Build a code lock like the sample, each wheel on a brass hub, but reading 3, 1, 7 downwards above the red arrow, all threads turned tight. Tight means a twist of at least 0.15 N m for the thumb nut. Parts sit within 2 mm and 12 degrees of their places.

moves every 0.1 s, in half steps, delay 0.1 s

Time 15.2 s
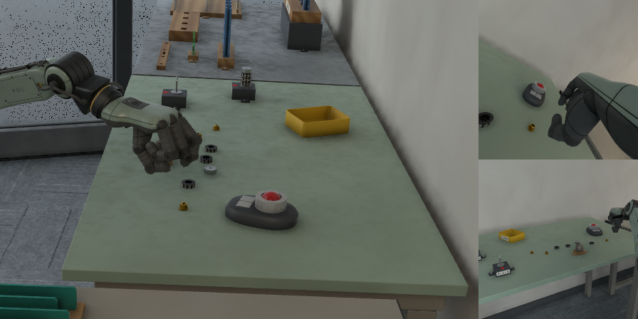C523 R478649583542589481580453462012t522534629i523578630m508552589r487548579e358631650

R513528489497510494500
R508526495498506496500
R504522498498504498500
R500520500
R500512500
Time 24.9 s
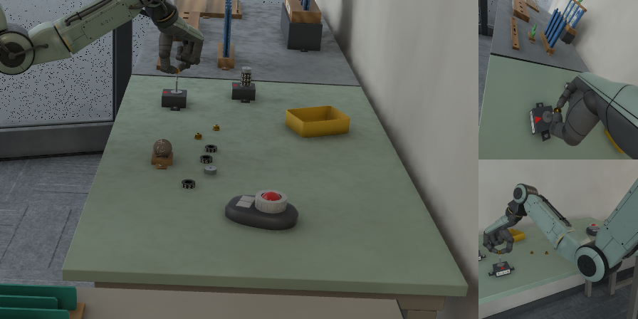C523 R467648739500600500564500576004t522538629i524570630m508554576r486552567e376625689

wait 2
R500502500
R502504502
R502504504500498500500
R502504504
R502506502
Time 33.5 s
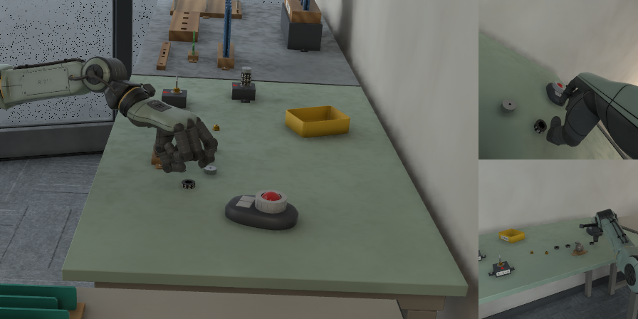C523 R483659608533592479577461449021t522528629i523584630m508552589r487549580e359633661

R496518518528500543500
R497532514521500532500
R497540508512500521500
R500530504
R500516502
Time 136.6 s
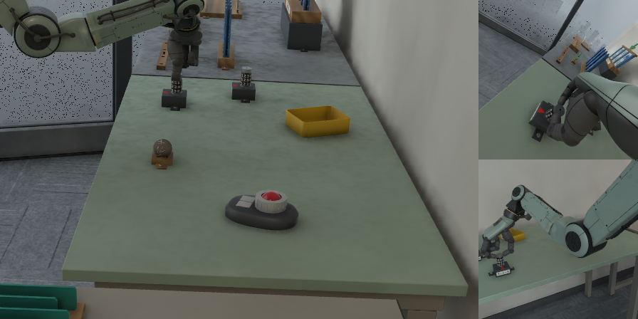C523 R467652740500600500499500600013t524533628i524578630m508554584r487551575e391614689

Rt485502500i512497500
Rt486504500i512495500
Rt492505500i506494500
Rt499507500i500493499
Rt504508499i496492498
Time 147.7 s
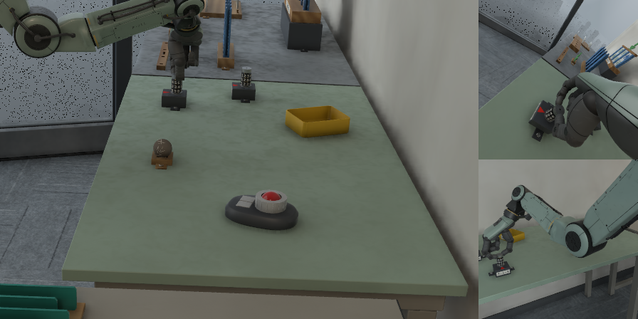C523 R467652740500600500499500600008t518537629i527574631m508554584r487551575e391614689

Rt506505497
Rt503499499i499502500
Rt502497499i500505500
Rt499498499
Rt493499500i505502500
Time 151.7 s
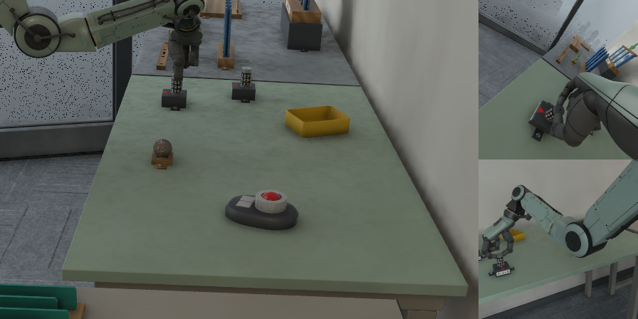C523 R467652740500600500499500600009t521536630i525574631m508554584r487551575e391614689

Rt503498499i499503500
Rt502497499i499505499
Rt499498499i501503499
Rt492500500i506501500
Rt486502500i512497500
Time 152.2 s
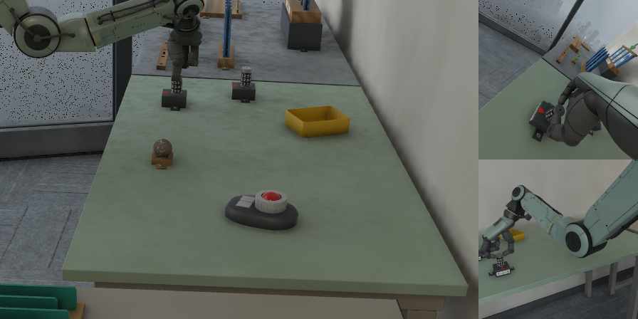C523 R467652740500600500499500600014t521533628i526579630m508554584r487551575e391614689

Rt485504500i512494500
Rt491505500i507494500
Rt498506500i501494499
Rt504507499i497493498
Rt506507499i496493498
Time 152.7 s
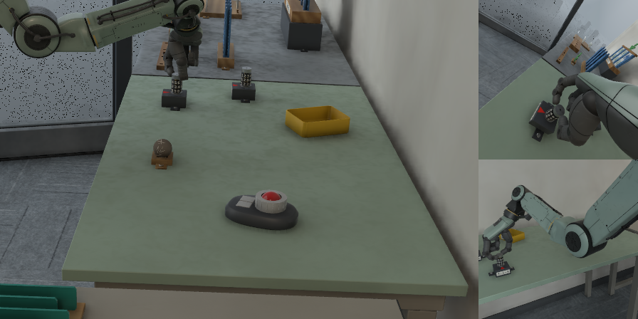C523 R467652740500600500499500600002t508540629i536569630m508554584r487551575e391614689

Rt506505499
Rt505504499i496497499
Rt506503498i495497498
Rt508502498i495498498
Rt509503498i494498498
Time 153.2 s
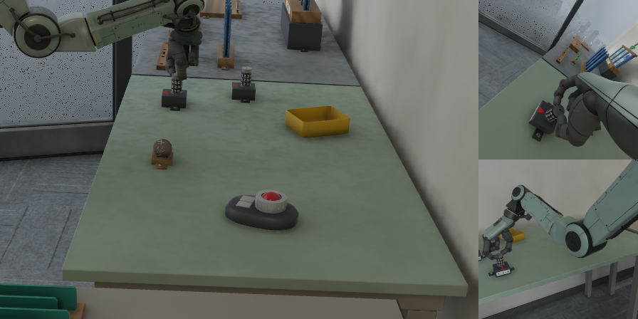C523 R467652740500600500499500600005t512538629i532571631m508554584r487551575e391614689

Rt509504498i494497498
Rt509504498i494496498
Rt508505498
Rt507505497i499495498
Rt503499499i499501500
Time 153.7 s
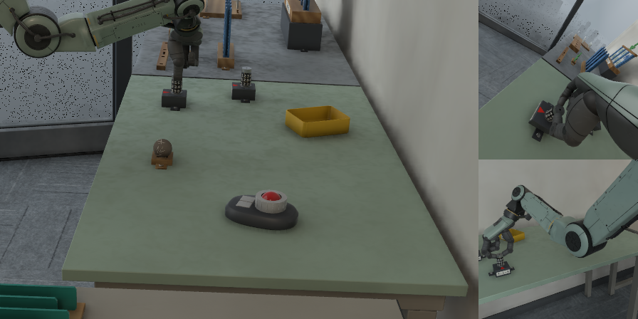C523 R467652740500600500499500600009t521536630i524574631m508554584r487551575e391614689

Rt502498499i499505500
Rt500498499
Rt495499499i504502499
Rt489500500i510498499
Rt486503501i514495500
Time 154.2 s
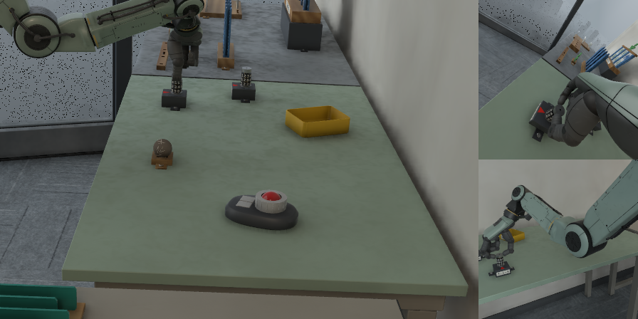C523 R467652740500600500499500600013t520534628i526578631m508554584r487551575e391614689

Rt489505500i510494500
R500500500t495506500i504494500
Rt502507499i498493499
Rt505507499i496493498
Rt506505499i496495498
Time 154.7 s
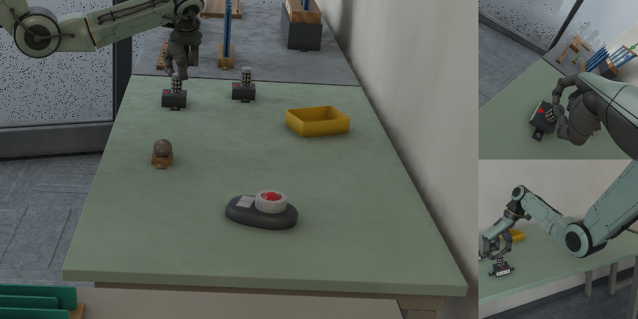C523 R467652740500600500499500600002t509540629i537569630m508554584r487551575e391614689

hold
Rt506503498i496497498
Rt507503498i495498498
Rt509502498i494498498
Rt509503498i494498498
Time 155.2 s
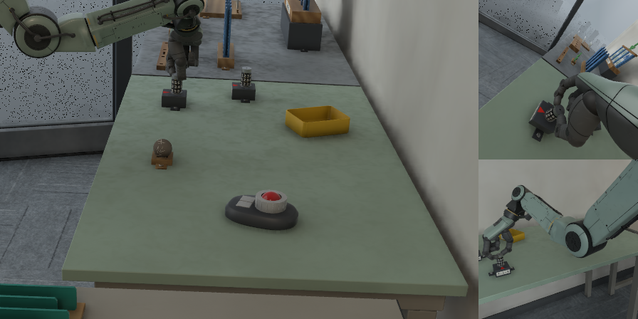C523 R467652740500600500499500600005t513538629i533571631m508554584r487551575e391614689

Rt509504498i494497498
Rt508504498i495496498
Rt507505498
Rt504499499i498500499
Rt503498499i499503500
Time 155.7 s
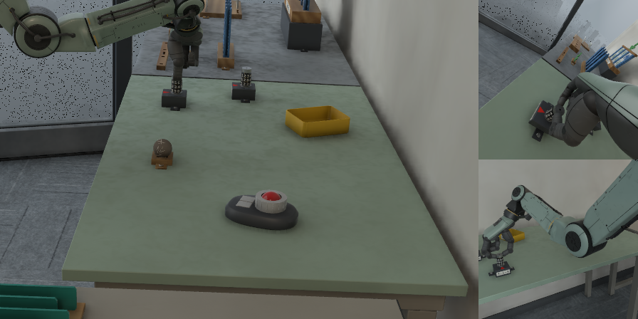C523 R467652740500600500499500600009t522536629i524574631m508554584r487551575e391614689

Rt502497499i500504500
R500500500t497498500i502503500
Rt491500500i508500500
Rt486502500i513497500
Rt486504500i512494500
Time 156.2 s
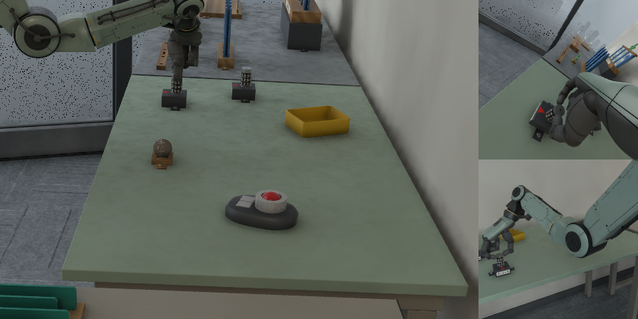C523 R467653740500600500499500600013t518533629i529578631m508554584r487551575e391614689

Rt492505500i506494499
Rt500507499i500493498
Rt505508499i496493498
Rt505507498i495493498
Rt505504499i496496499
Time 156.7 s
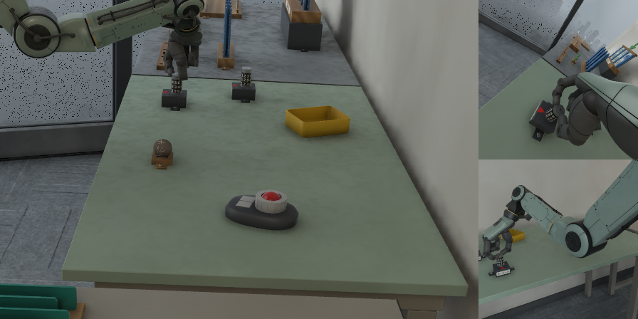C523 R467653740500600500499500600002t509541629i536569630m508554584r487551575e391614689

Rt505503499i496497499
Rt507503499i496498498
Rt508503498i495498498
Rt509503498i494498498
Rt509503498i494497498
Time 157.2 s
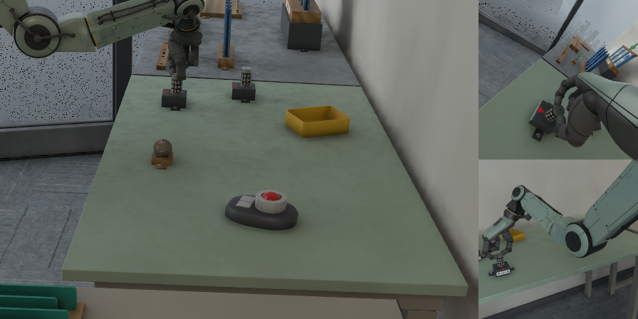C523 R467652740500600500499500600006t514538629i531572631m508554584r487551575e391614689

Rt509504498i495496498
Rt508505498
Rt506505497
Rt503499499i499502500
Rt502497499i499505500
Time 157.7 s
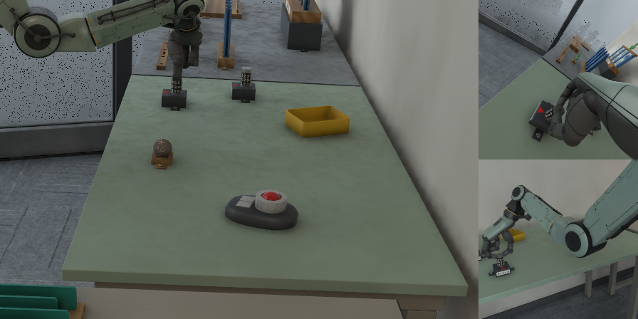C523 R467652740500600500499500600009t523536629i524574631m508554584r487551575e391614689

Rt500498499i500504499
Rt494499500i506502500
Rt487501500i511498500
Rt485503500i513495500
Rt489505500i508494500
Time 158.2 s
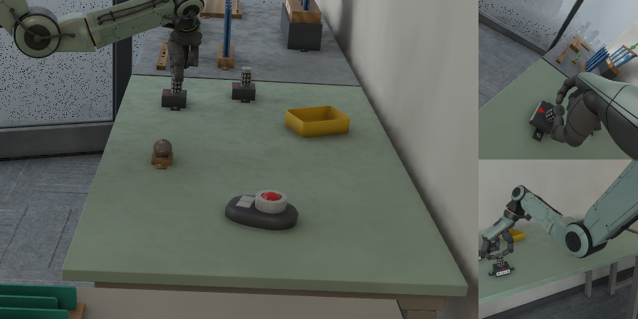C523 R467653740500600500499500600012t514534629i533577631m508554584r487551575e391614689

Rt497506500i502494499
Rt503507499i497493498
Rt506508499i496492498
Rt506505499i497495499
Ri496497499
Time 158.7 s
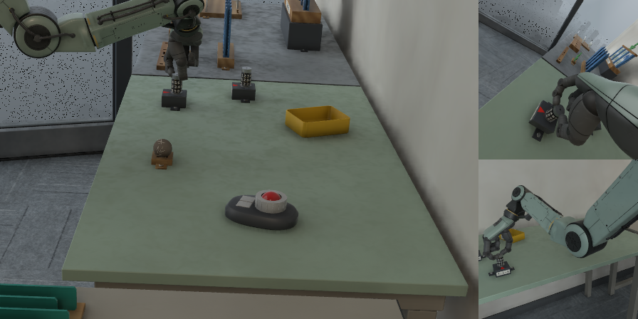C523 R467652740500600500499500600001t509541629i536569630m508554584r487551575e391614689

Rt506503498
Rt508503498i495498498
Rt509503498i495498498
Rt510503498i494498498
Rt509504498i494497498
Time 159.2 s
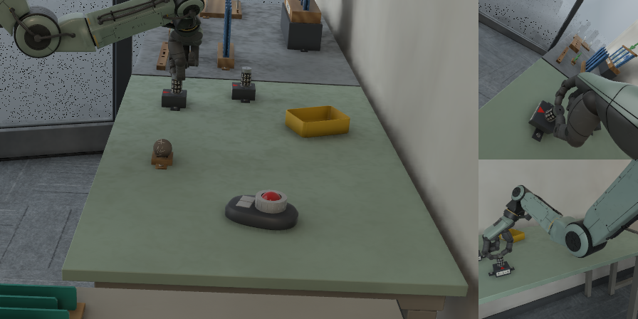C523 R467652740500600500499500600006t515538629i530572631m508554584r487551575e391614689

Rt508504497
Rt507505497
Rt503499499i498501499
Rt502498499i498504499
Rt501497500i499504500
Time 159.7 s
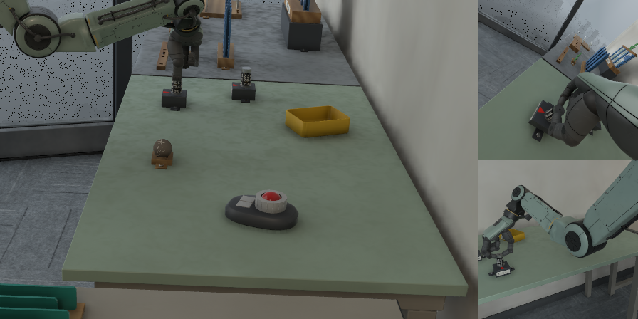C523 R467653740500600500499500600010t523535629i524575631m508554584r487551575e391614689

Rt496498500i503502500
Rt490500500i509499500
Rt485503500i513496500
Rt487504500i511495500
Rt494505500i505494500
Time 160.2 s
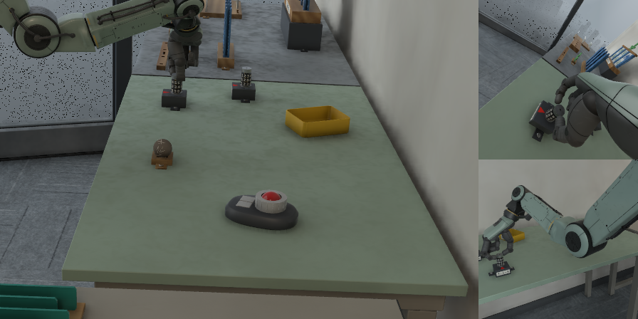C523 R467653740500600500499500600009t509536629i537575631m508554584r487551575e391614689

Rt501507499i499493499
Rt505508499i496492498
Rt506506499i496494498
hold
Rt506503498i496497498
Rt507503498i495498498
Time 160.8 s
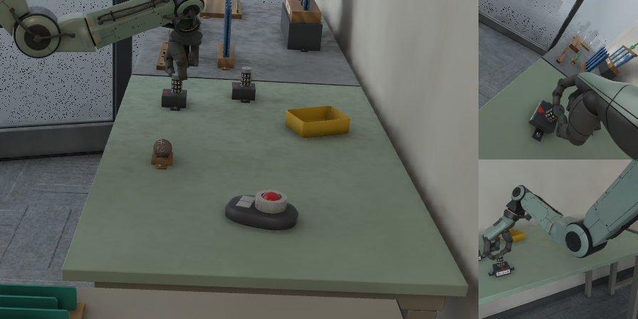C523 R467652740500600500499500600001t510541629i536569630m508554584r487551575e391614689

Rt508502498i494498498
Rt509503498i494498498
Rt509504498i494497498
Rt509504498i495496498
Rt508505498
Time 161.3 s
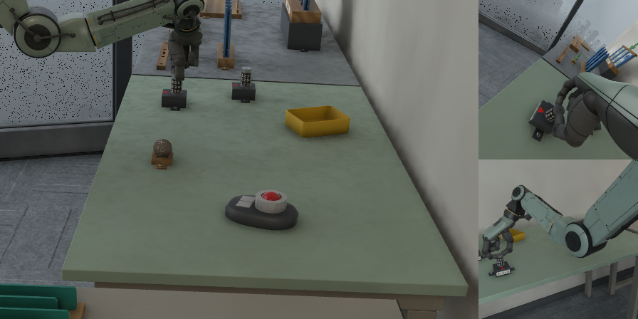C523 R467652740500600500499500600007t517537629i528574631m508554584r487551575e391614689

Rt504499499i498500499
Rt503498499i499503500
Rt502498499i499504500
Rt499498500i501503500
Rt492500500i506501500
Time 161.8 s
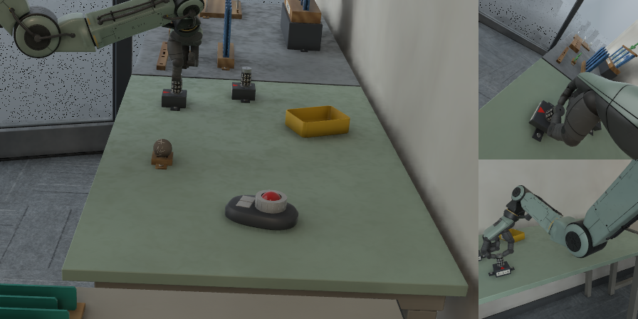C523 R467653740500600500499500600013t524534629i523578631m508554584r487551575e391614689

Rt486502500i512497500
Rt486504500i513495500
Rt491505500i507494499
Rt498506500i501494499
Rt504507499i497493498
